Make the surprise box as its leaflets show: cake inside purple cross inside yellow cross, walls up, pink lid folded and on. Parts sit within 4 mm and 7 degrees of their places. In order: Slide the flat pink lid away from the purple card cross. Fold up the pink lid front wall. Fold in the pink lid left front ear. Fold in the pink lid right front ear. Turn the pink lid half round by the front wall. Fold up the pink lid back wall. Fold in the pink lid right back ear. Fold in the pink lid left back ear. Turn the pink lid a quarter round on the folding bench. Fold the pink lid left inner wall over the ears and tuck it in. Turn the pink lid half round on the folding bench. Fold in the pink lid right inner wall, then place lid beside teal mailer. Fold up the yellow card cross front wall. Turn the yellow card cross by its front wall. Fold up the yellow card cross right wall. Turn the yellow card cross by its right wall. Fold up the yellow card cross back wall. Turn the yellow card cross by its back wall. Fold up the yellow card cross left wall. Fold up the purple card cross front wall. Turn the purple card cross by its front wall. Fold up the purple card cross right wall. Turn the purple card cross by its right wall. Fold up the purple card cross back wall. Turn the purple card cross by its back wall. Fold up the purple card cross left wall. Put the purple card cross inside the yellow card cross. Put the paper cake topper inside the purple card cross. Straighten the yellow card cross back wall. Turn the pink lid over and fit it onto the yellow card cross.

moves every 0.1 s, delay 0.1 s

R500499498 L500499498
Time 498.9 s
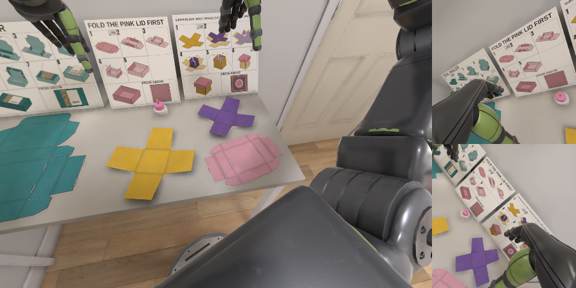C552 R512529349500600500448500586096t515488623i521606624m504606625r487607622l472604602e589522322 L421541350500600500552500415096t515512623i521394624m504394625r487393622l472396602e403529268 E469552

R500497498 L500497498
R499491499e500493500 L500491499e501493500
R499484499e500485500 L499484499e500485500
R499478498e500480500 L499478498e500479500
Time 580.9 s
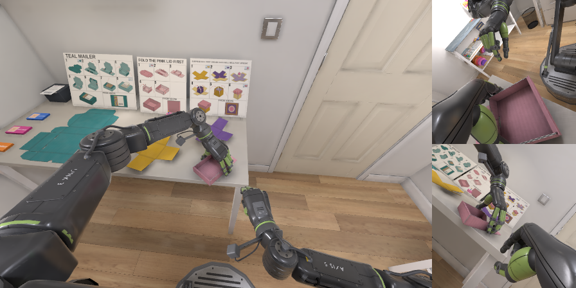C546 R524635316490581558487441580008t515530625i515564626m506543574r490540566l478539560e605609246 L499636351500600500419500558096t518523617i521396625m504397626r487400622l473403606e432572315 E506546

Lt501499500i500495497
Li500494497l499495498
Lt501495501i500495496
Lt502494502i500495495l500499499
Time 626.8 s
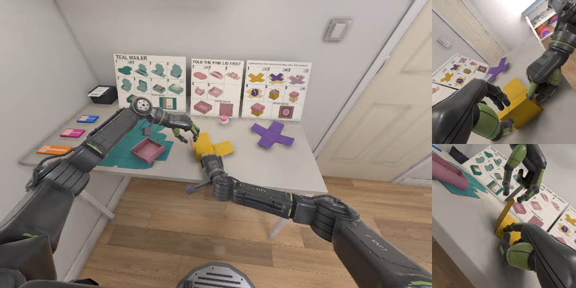C546 R490645355489590542478456587000t533578594i529612621m506540564r490537559l478537554e572604285 L471616372524597507405525482023t516472624i524434626m506434625r490459565l478460558e405583300 E506546

L512495489494466503500l500500501
L513495489494466502500e493503493
L513495490494465503500l501501501e503507499
L514496491494464503500
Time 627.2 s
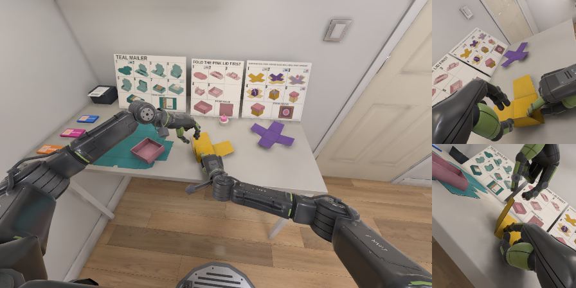C546 R490645356489590542478456587000t533578594i529612621m506540564r490537559l478537554e572604285 L475613368516598508422517440023t516472624i524434626m506434625r490459566l478460559e398581296 E506546

Ri500490503 L513495492494463503500
R502502498i500491502 L512495492494463503500
R503493493500500500500 L512495492494463504500
R505483485502500500500i499490503 L512495492494463504500
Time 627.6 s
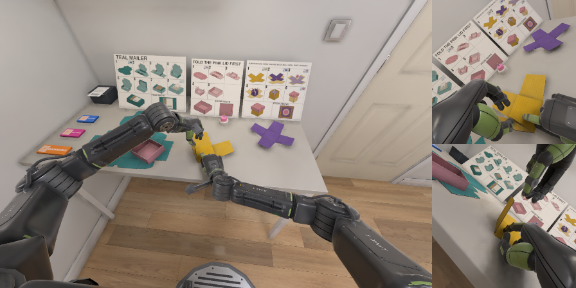C546 R490644356489590542478456587000t533578594i529611621m506540564r490537559l478537554e572603285 L480611364508600505464507407023t516472624i524434626m506434625r490460566l479461560e404583300 E506546

R508480474505500501500e515501493 L512495491494463504500e538495522
R510486463506500501500i500504499e519506486 L511496491494465504500e539493520
R512498454506500501500i500507498e519512478 L507496494496477503500
R512508451505501501500i500507498e518515474 L503499496
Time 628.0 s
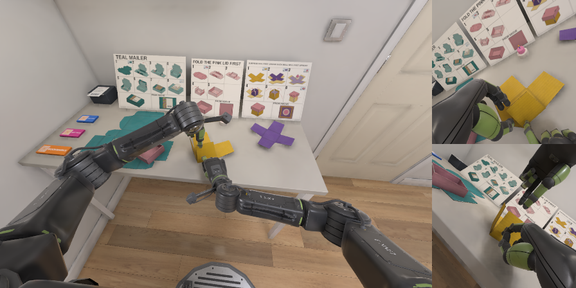C546 R493638345488587547479451585000t533578594i528603623m506540564r490537559l478537554e579605281 L484610361502600499517499401023t516472624i524434626m506434625r490460566l479461560e419583307 E506546

R510512458503500501500 L500509498
R507511467502500501500 L500519499
R507510472 L500516499
R507510473
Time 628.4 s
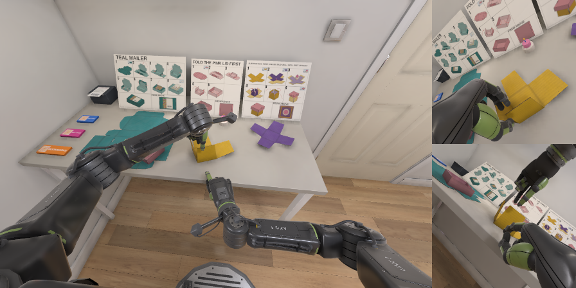C546 R497642328487584552480446582000t533578594i529609621m506540564r490537559l478537554e585611271 L485614360500600497524497403023t516472624i524434626m506434625r490460566l479461560e422585308 E506546

R504506482
R502502493
Re501498503
hold
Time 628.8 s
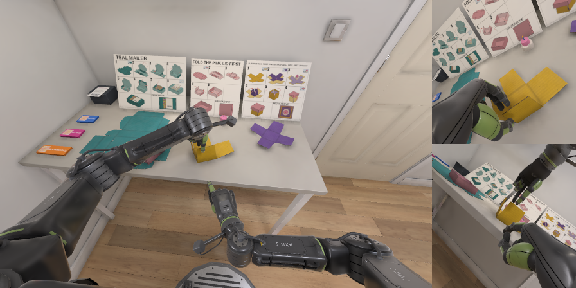C546 R499646320487584553480446582000t533578594i529609621m506540564r490537559l478537554e587613266 L485615360500600497524497403023t516472624i524434626m506434625r490460566l479461560e422586308 E506546

hold
L500499499
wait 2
R499499499
hold
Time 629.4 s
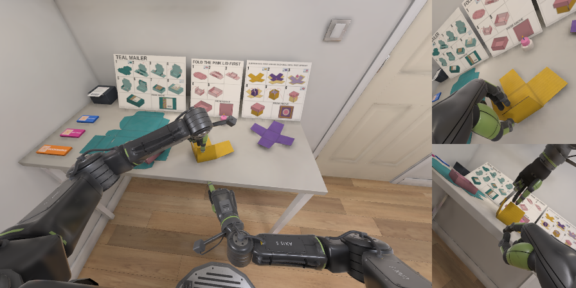C546 R499645320487584552480446582000t533578594i529609621m506540564r490537559l478537554e587612266 L485615360500600497524497403023t516472624i524434626m506434625r490460566l479461560e422586307 E506546

R500500499501500500500
hold
hold
L500502505497499499500
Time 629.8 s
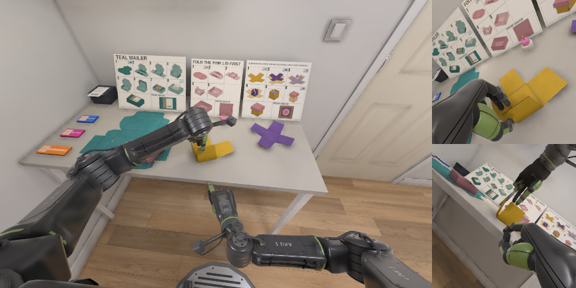C546 R499646320487584553480445581000t533578594i529609621m506540564r490537559l478537554e587613266 L485615360500600497524497403023t516472624i524434626m506434625r490460566l479461560e422586307 E506546

L499506509494498498500
L500512506495498499500
L500516500t499497501i500506500m500505500
L500511498
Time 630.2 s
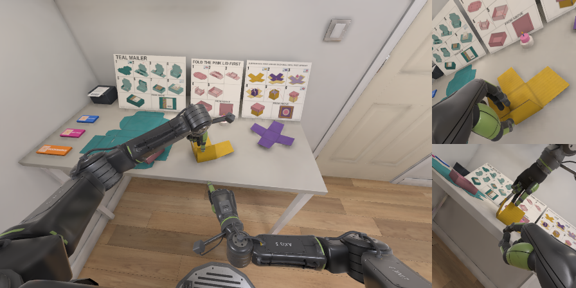C546 R499646320487584553480445581000t533578594i529609621m506540564r490537559l478537554e587613266 L485618362502600491526490404023t516472624i524434626m506434625r490460566l479461560e424586308 E506546

Lt500496500i500506500m500505500
L500499499t500494500i500506500m500505500
Lt500494500i500506500m500505500
Lt500495500i500506500m500505500
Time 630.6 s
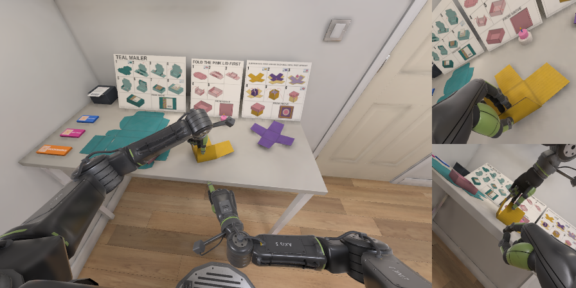C546 R499646320487584553480445581000t533578594i529609621m506540564r490537559l478537554e587613266 L485621362502600491526490404012t515468625i524441626m506440625r490460566l479461560e424587307 E506546

Lt500494500i500506500m500505500
Lt500495500m500505500
Lt500495500m500505500
Lt500493497i499506497m500503498r500500499
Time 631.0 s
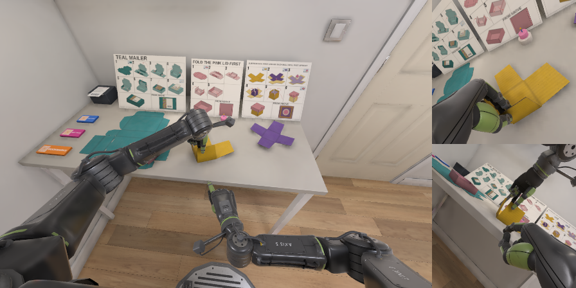C546 R499646320487584553480445581000t533578594i529609621m506540564r490537559l478537554e587613266 L485622362502600491526491404000t515462625i524447626m506446626r490460566l479461560e424587307 E506546

Lt502479491i497512495m499508495r500500497l500500498
Lt504467483i495518492m499513491l500500497
Lt505465481i494518492m499515491r500500497l501500497
Lm500516490r500500497l501499497
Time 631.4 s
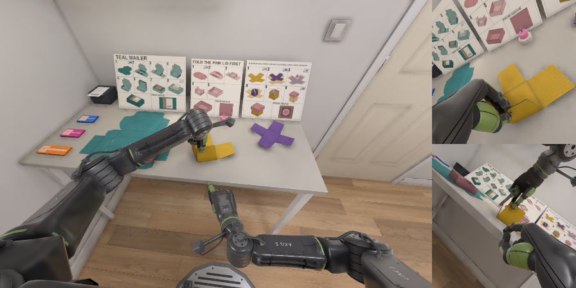C546 R499646320487584553480445581000t533578594i529609621m506540564r490537559l478537554e587613266 L485622362502600491526491404000t514460624i524449626m505448625r490460564l479461558e424587307 E506546

L500499498502500500500i495519491m501515491r500500497
L502498492509500502500r500500497l500500498
L504497485517500505500i494518491r500500497l500500498
L505497481521500506500
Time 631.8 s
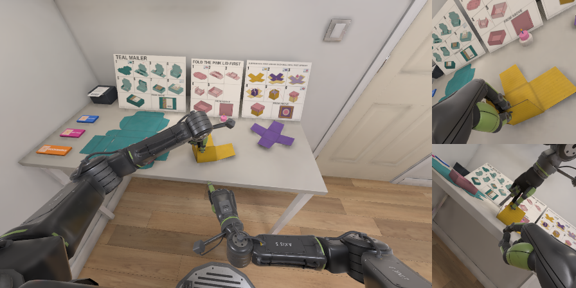C546 R499646320487584553480445581000t533578594i529609621m506540564r490537559l478537554e587613266 L485621361501600496526496404000t515459624i525450626m508448625r490460561l479460555e423588306 E506546

R500498499500501500500 L504497482521503505500r500499497l500499498e493505495
R497499497500504500500 L495498490513516502500e471495491
R495499496500507500500 L485499498504529501500e450486484
R495499497500505500500 L479500503500536500500r499499499l500499499e443480478
